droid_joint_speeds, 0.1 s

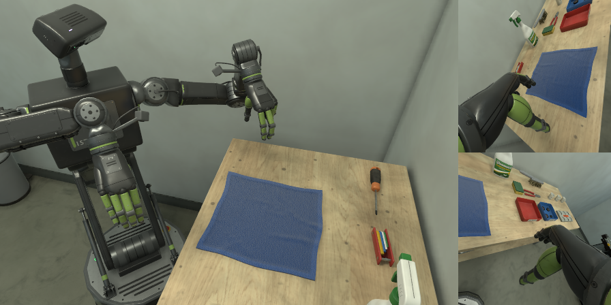R joints 117 16 -91 100 -100 88 -96, 470 19 1098, 0 0 -100, 100 0 0, 95, tips 15 -8 124, 21 101 125, 4 102 125, -12 102 122, -28 102 104. L joints 27 73 24 115 80 -108 19, 362 440 1107, 0 0 -100, -100 0 0, 95, tips 15 9 124, 23 -100 125, 6 -102 125, -10 -40 66, -22 -39 60. Torso joints 379. Camera 1014 -15 1655, -68 37 -63, 49 87 -1

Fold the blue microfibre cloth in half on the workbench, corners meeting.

[-0.06, -0.07, 0.01, -0.09, -0.07, -0.17, -0.20, 0.23, 0.001, 0.031, 0.001, -0.001, -0.030, 0.001, 0.000, -0.033, 0.000, 0.000, -0.034, 0.000, 0.005, -0.028, 0.008, 0.58, 0.28, -1.06, -0.13, -0.10, 0.48, 0.33, 0.25, 0.000, -0.036, 0.001, 0.005, 0.027, 0.001, 0.000, 0.033, 0.000, 0.000, 0.000, 0.000, 0.000, 0.000, 0.000, -0.017]
